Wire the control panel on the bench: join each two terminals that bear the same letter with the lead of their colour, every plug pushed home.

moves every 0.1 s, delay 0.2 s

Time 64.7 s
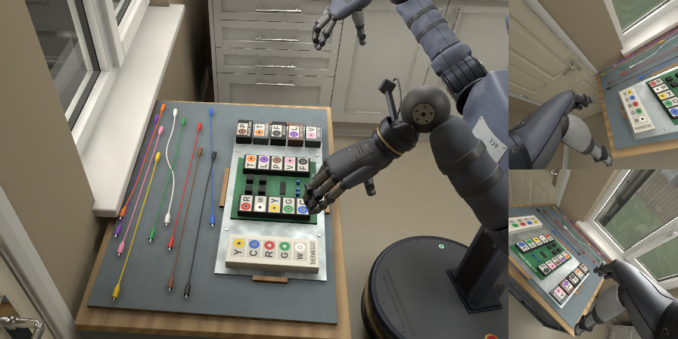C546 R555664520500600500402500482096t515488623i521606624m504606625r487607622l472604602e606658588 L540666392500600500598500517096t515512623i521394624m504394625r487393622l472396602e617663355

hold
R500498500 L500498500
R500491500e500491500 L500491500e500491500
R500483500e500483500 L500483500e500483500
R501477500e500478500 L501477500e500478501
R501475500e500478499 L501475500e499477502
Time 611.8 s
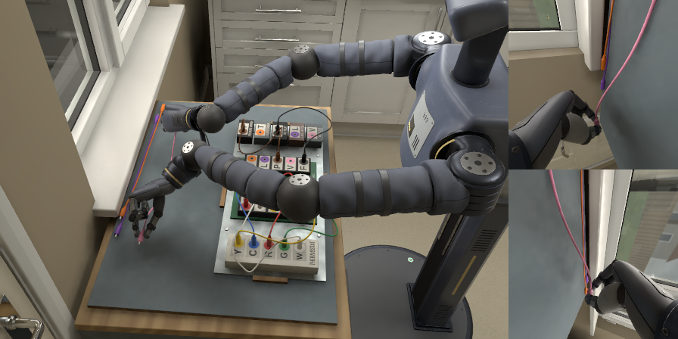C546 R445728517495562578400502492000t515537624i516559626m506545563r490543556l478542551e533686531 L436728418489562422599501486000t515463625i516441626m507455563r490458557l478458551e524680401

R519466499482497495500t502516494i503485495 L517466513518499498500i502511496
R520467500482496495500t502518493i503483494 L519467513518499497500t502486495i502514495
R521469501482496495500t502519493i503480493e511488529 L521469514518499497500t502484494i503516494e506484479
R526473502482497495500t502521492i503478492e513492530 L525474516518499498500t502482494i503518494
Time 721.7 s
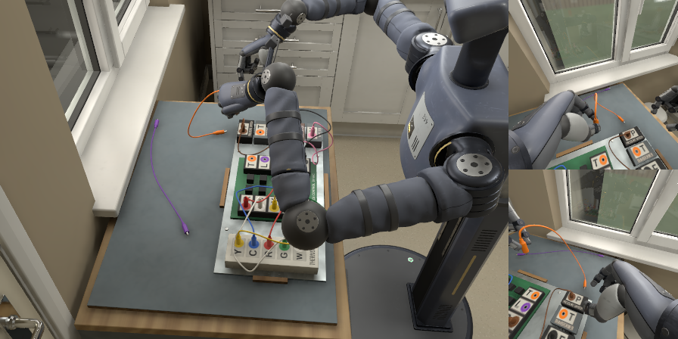C546 R497702532496588452400500507019t514524624i515571626m507543574r490540566l478539560e591672597 L488686486504586551600500492000t514460625i515439627m507455563r490457556l478458551e526685389

R485496517502500499500 L487465509
R485498514502501500500 L487466510
R485499510502501500500 L487468511
R484501507502500500500 L487470512
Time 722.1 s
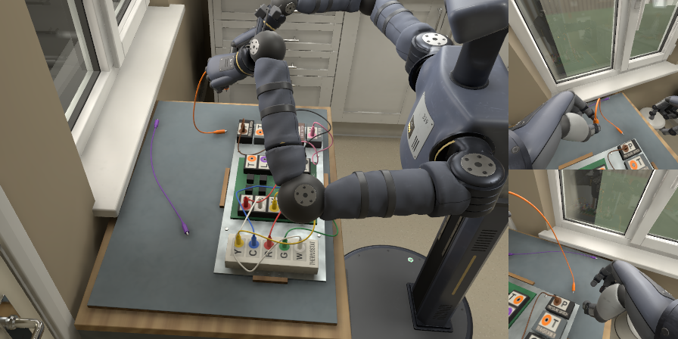C546 R491700540497589455400500507018t515524624i515571626m507543574r490540566l478539560e588672596 L482671490504586551600500492000t514460625i515439627m507455563r490457556l478458551e524675397

R484502505502500500500 L487471513
R484503504502500500500e487496495 L487472513e503474520
R484503504502500500500 L487473513
R485502503 L488473512
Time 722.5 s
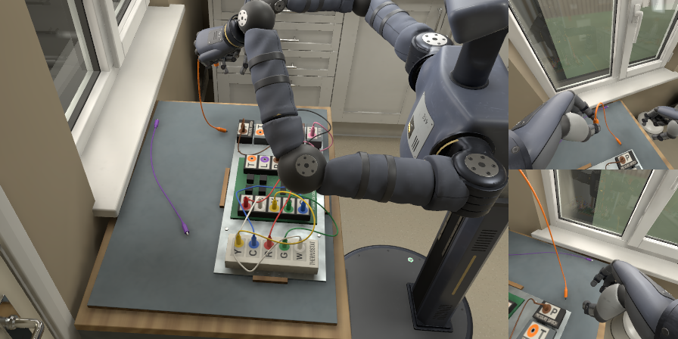C546 R484701543497591458400500507018t515524624i515571626m507543574r490540566l478539560e583672595 L477658496504586551600500492000t514460625i515439627m507455563r490457556l478458551e524664406

R486503502502500500500 L490474512
R488502502 L492476510t502486495e509475515
R491502501 L494479507e509474510
R494502499 L496481503e509477507
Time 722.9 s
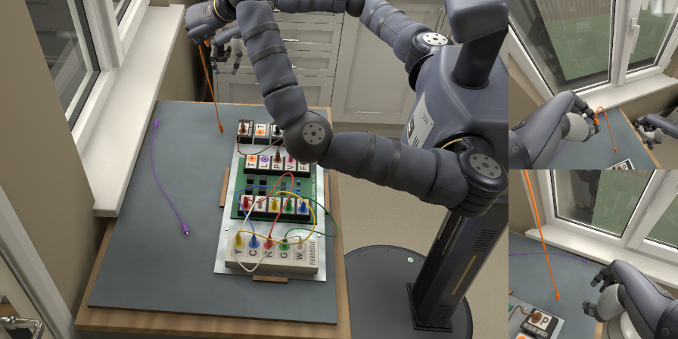C546 R478702545497592460400500507018t515524624i515571626m507543574r490540566l478539560e578671592 L472646501504586551600500492000t514460625i515439627m507455563r490457556l478458551e526653416

R496503498 L498483502e508479506
R497503499 L498483501e509480505
R497503499 L499484502e509482506
R498503499 L499487501e508486506
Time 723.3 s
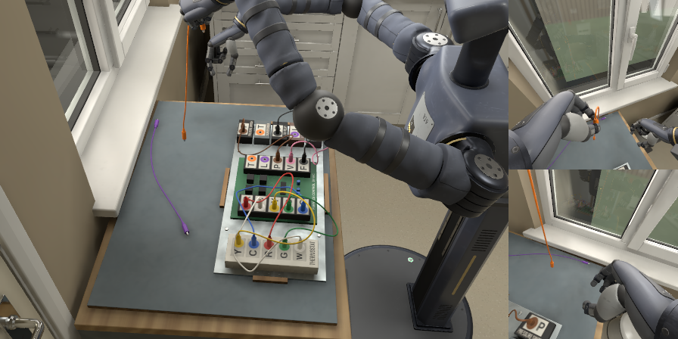C546 R475703544497592460400500507018t515524624i515571626m507543574r490540566l478539560e575671591 L470638503504586551600500492000t514460625i515439627m507455563r490457556l478458551e530643420

R498502499 L499489501e507489506
R498501499 L499492500e506491505
R499501499 L500494500e504494503
L500497500e502497501
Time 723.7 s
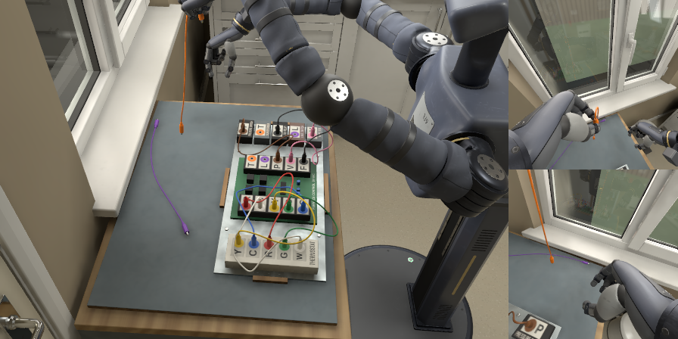C546 R474704544497592460400500507018t515524624i515571626m507543574r490540566l478539560e574671591 L469633504504586551600500492000t514460625i515438627m507455563r490457556l478458551e534636423

hold
hold
hold
hold
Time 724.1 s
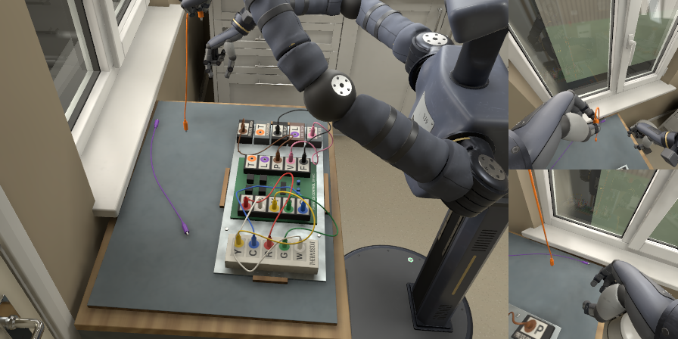C546 R474704544497592460400500507018t515524624i515571626m507543574r490540566l478539560e574671590 L469632504504586551600500492000t514460625i515439627m507455563r490457556l478458551e535634424

hold
hold
hold
hold
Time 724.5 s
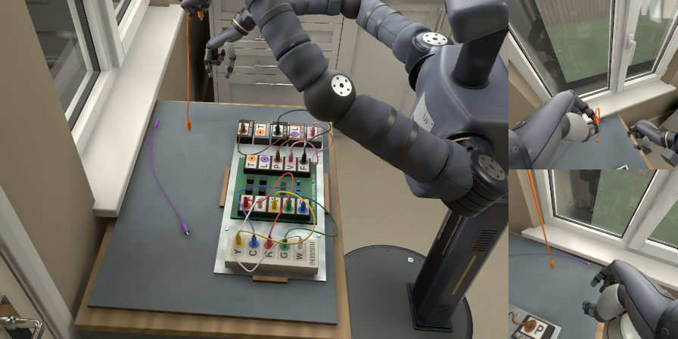C546 R474704544497592460400500507018t515524624i515571626m507543574r490540566l478539560e574671590 L469632504504586551600500492000t514460625i515439627m507455563r490457556l478458551e535634424

hold
hold
hold
hold
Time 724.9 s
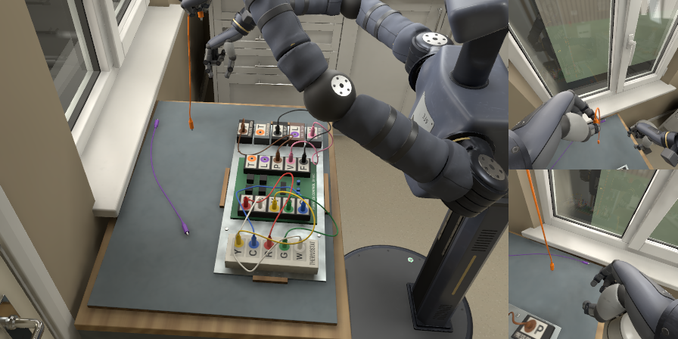C546 R474704544497592460400500507018t515524624i515571626m507543574r490540566l478539560e574671590 L469632504504586551600500492000t514460625i515439627m507455563r490457556l478458551e535634424

hold
hold
hold
hold
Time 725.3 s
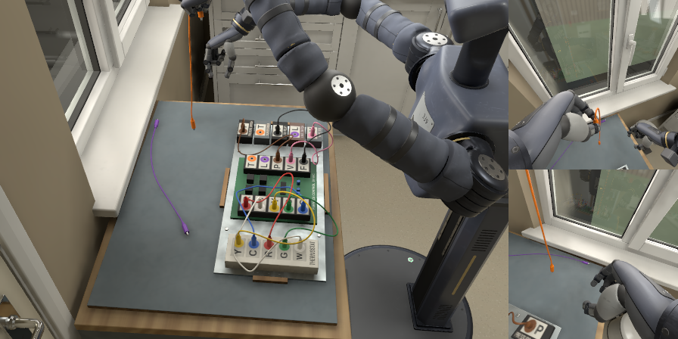C546 R474704544497592460400500507018t515524624i515571626m507543574r490540566l478539560e574671590 L469632504504586551600500492000t514460625i515439627m507455563r490457556l478458551e535634424

hold
hold
hold
hold
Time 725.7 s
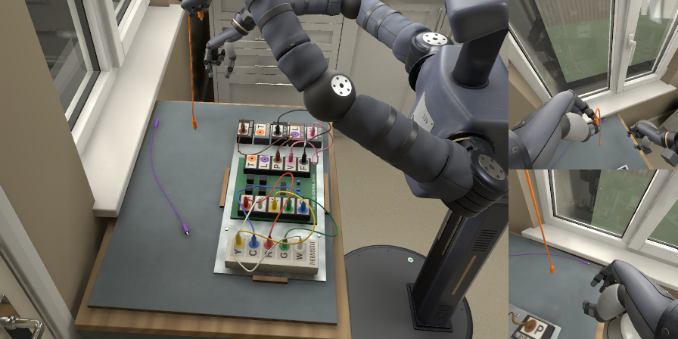C546 R474704544497592460400500507018t515524624i515571626m507543574r490540566l478539560e574671590 L469632504504586551600500492000t514460625i515439627m507455563r490457556l478458551e535634424

hold
Lt503487495
hold
hold
